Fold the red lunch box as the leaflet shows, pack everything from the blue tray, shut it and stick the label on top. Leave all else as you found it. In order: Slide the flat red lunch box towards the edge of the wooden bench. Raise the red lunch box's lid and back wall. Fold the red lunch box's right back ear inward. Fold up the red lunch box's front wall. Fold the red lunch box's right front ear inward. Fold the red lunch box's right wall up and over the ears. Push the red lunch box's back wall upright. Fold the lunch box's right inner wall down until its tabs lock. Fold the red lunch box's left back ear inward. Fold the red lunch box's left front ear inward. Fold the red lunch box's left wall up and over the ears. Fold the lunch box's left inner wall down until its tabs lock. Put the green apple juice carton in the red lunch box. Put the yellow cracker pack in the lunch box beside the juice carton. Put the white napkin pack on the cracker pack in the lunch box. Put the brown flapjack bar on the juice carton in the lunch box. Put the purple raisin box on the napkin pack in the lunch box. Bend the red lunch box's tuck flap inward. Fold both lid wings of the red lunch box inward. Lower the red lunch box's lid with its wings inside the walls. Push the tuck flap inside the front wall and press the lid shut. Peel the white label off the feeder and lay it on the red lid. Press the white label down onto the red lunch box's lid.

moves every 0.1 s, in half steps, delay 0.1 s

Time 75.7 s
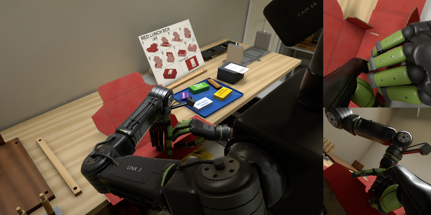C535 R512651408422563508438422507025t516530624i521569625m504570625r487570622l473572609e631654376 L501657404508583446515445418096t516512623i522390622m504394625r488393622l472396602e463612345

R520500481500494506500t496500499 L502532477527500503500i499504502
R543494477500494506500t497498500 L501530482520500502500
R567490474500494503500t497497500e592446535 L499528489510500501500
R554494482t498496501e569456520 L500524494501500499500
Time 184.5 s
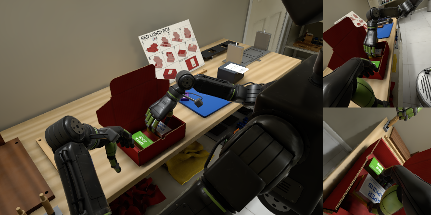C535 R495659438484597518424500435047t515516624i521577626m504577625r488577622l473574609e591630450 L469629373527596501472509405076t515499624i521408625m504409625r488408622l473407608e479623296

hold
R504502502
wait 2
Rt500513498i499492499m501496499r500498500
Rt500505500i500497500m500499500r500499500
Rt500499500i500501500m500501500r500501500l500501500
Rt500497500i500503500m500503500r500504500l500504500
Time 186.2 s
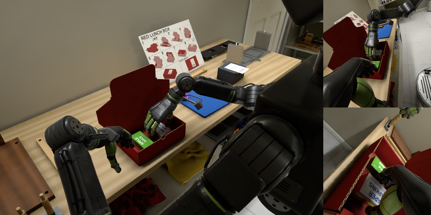C535 R495660438484597518424500435065t515507624i521586626m504586625r488587622l473589609e591631450 L469629373527596501472509405076t515499624i521408625m504409625r488408622l473407608e479623296

R503468499
hold
hold
R502498501
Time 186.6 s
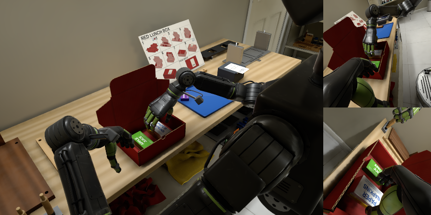C535 R495655438484597518424500435065t515507624i521586626m504586625r488587622l473589609e591629451 L469629373527596501472509405076t515499624i521408625m504409625r488408622l473407608e479623296

R503490499t500505500i500497500m500495500r500496500l500497500
R508452498
R517418498i500497500m500495500r500496500l500497500
R545426518500502500500t500503500i500496500m500497500r500496500l500497500
R571454541500506500500t500501500i500501500m500499500
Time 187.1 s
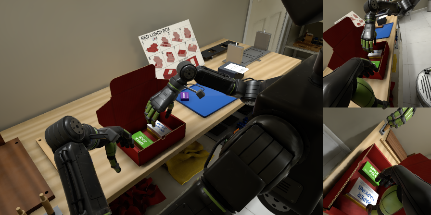C535 R496646438484597518424500435057t515511624i521584626m504582625r488583622l473586609e590626453 L469629373527596501472509405076t515499624i521408625m504409625r488408622l473407608e479623296

R585478556500508500500t500506500i500498500m500498500
R590490561500506500500t500501500i500498500m500499500
R588494564500506500500t500505500i500496500m500498500
R585494565501508498500t500498500i500499500m500501500
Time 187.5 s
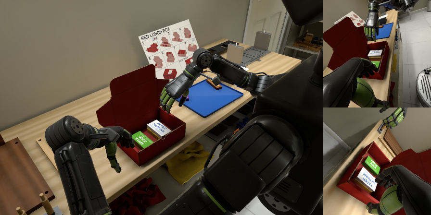C535 R515640450484597519421499439050t515515625i521581626m504580625r488580622l473583610e609625461 L469629374527596501472509405076t515499624i521408625m504409625r488408622l473407608e479623296

R579494571501508498500m500501500
R573494579500508500500
R564494586498508499500t500499500
R558494589500508500500
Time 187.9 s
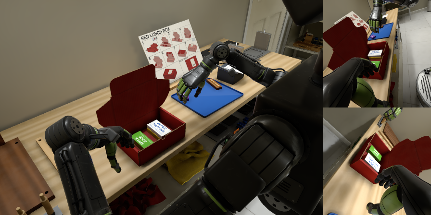C535 R532639467486597520417500444052t515514625i521580626m504580625r488580622l473583610e625622464 L469629373527596501472509405076t515499624i521408625m504409625r488408622l473407608e479623296

R554494592500508500500
R553494594501508498500
R552494593501508498500
R552494593500508500500
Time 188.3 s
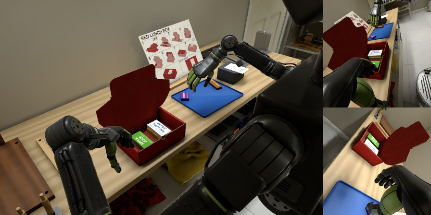C535 R542638485487597521414500448052t515514625i521580626m504580625r488580622l473583610e631619465 L469629374527596501472509405076t515499624i521408625m504409625r488408622l473407608e479623296

R552494593500508500500
R552494595502508501500
R552494593502508501500
R552492593501508498500
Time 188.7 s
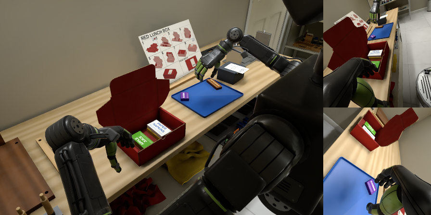C535 R554637508488597521411499454052t515514625i521580626m504580625r488580622l473583610e634613468 L469629374527596501472509405076t515499624i521408625m504409625r488408622l473407608e479623296

R552494593501508498500
R550498592502508501500
R548512586502508501500
R543530579503508499500
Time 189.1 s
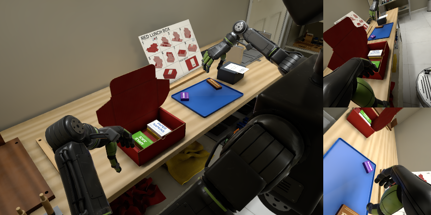C535 R564637526489597521409499458052t515514625i521580626m504580625r488580622l473583610e631608470 L469629374527596501472509405076t515499624i521408625m504409625r488408622l473407608e479623296

R526562549
R510584519
R501560503
R501518498
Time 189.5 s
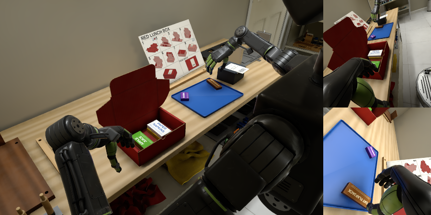C535 R570650537490597522408499461052t515514625i521580626m504580625r488580622l473583610e624606472 L469629374527596500472509405076t515499624i521408625m504409625r488408622l473407608e479623296

hold
hold
hold
hold
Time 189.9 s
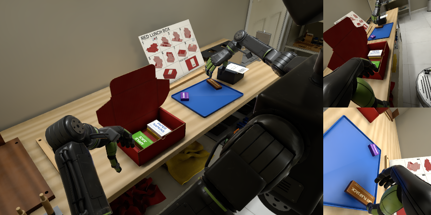C535 R570652537490597523408500461052t515514625i521580626m504580625r488580622l473583610e624607471 L469629374527596500472509405076t515499624i521408625m504409625r488408622l473407608e479623296

R499498497
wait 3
R505522491t500503500i500498500m500499500r500497500l500497500
R509544487500498500500t500509499i500495499m500498500
R511548488t500503500i500498500m500499500
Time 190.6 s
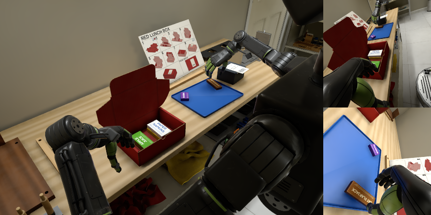C535 R571656536491597522408500461050t515515625i521579626m504580625r488579622l473581610e625610470 L469629374527596501472509405076t515499624i521408625m504409625r488408622l473407608e479623296

R508540490t500509499i500495499m500497500
R506536494t500497500i500501500m500498500
R502526496
R501514498i500502500
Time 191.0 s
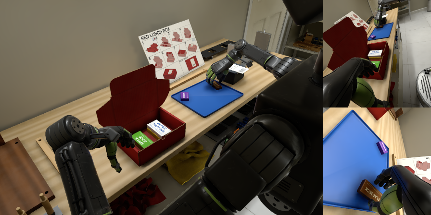C535 R572664535490597522408500460040t515521624i521575625m504577625r488578622l473580610e626612469 L470629374527596500472509405076t515499624i521408625m504409625r488408622l473407608e479623296

hold
hold
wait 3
R503496499
hold
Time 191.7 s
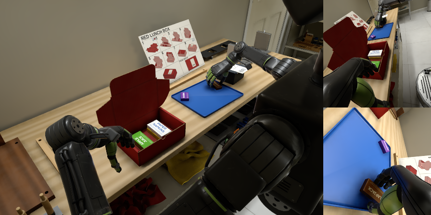C535 R572666535490597522408500460046t515517624i521577625m504577625r488578622l473580610e625613469 L469629374527596500472509405076t515499624i521408625m504409625r488408622l473407608e479623296

hold
hold
Rt500512500i500489500m500488500r500488500l499490500
hold
Rt500511500i500489500m500488500r500487499l500490500
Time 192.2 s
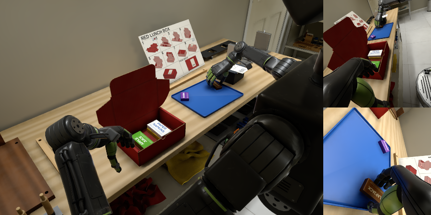C535 R572666535490597522408500461035t515522624i521572625m504571626r488571622l472575610e625613469 L469629374527596500472509405076t515499624i521408625m504409625r488408622l473407608e479623296

Rt500501500i501500500m500499500r500496499l500494500
Rt501509498i500498499m500498498
Rt501516496i500495498m500497498
Rt501518495i499493498m500496498r500499500
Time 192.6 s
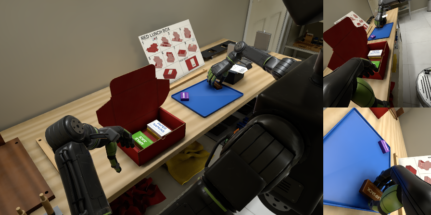C535 R572666535490597523408500461032t515523625i521570625m504570626r488565621l472567610e625613469 L469629374527596500472509405076t515499624i521408625m504409625r488408622l473407608e479623296

Ri500490498m500493498l500498500
Rr500497499
hold
Rr500497499
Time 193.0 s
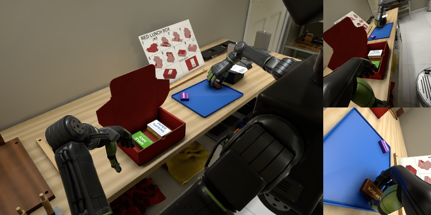C535 R572666535490597522408500461030t516524624i521569625m504569626r488565621l472565610e625613469 L469629374527596500472509405076t515499624i521408625m504409625r488408622l473407608e479623296

hold
R501490498
R501480498
R501456498
R502424496
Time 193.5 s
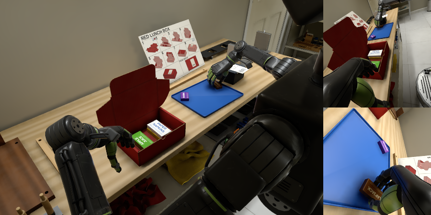C535 R572664535490597522408500461030t516524624i521569625m504569626r488565621l472565610e626612469 L469629374527596500472509405076t515499624i521408625m504409625r488408622l473407608e479623296

R502426496
R502460496
R499490497
hold
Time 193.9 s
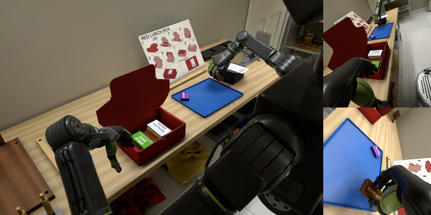C535 R572652535490597523408500461030t516524624i521569625m504569626r488565621l472565610e628609470 L470629374527596501472509405076t515499624i521408625m504409625r488408622l473407608e479623296

hold
hold
R500452496
R498414487500498500500
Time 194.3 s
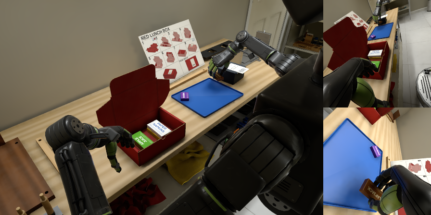C535 R572652535490597522408500461030t516524624i521569625m504569626r488565621l472565610e628609470 L469629374527596500472509405076t515499624i521408625m504409625r488408622l473407608e479623296

R483418461
R464448432500496500500t499517496i499491498e525508496
R454476418498494499500e525520488
R451494411498494499500e518524487
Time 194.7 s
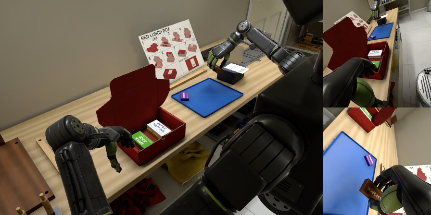C535 R568637528490597523409500459030t516524624i521569625m504569626r488565621l472565610e632608470 L470629374527596500472509405076t515499624i521408625m504409625r488408622l473407608e479623296

R448504407499494502500
R448502407499492502500
R449502410499492502500
R449502410500494500500
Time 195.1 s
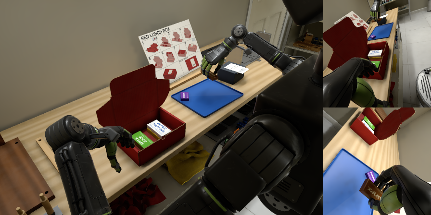C535 R557637508489597522411500455030t515524624i521569625m504569626r488565621l472565610e636613467 L469629374527596500472509405076t515499624i521408625m504409625r488408622l473407608e479623296

R448502407498494499500
R449502410498494499500
R449502410499494502500
R450502408499494502500
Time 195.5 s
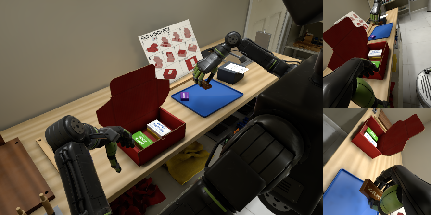C535 R545638489489597521413501451030t515524624i521569625m504569626r488565621l472565610e633618465 L469629374527596500472509405076t515499624i521408625m504409625r488408622l473407608e479623296

R449502410500492500500
R448502412500492500500
R444502414499494502500
R441502417499494502500
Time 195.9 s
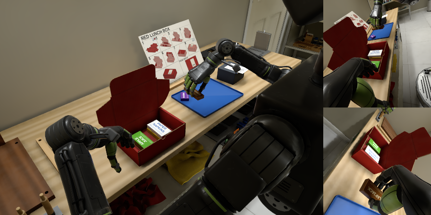C535 R534639469487597521416501446030t515524624i521569625m504569626r488565621l472565610e625622464 L469629374527596500472509405076t515499624i521408625m504409625r488408622l473407608e479623296

R435500423500494500500
R429500426500494500500
R427500430499494502500
R426500432499494502500
